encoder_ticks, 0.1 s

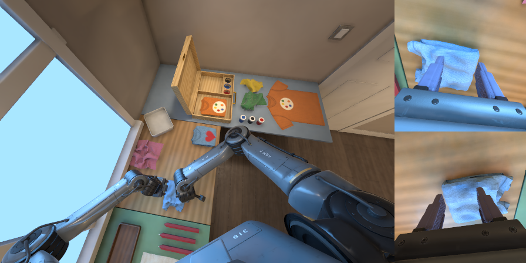R joints 52 5 -111 93 -62 -42 118, 229 43 94, 5 8 -100, -83 56 0, 58. L joints 48 39 -96 101 -59 -31 18, 301 152 94, -6 -8 -99, 82 -57 0, 57. Torso joints 621. Base. Head -25 67. Camera 213 -24 950, 36 -17 -92, -42 -91 0
2636,2107,789,3111,1348,1568,3386,58,2598,2486,955,3192,1375,1691,2258,57,621,0,0,2048,1768,2806

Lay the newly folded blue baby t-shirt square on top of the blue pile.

2643,2113,771,3082,1392,1591,3344,46,2593,2458,952,3147,1394,1689,2238,47,622,0,0,2048,1768,2806
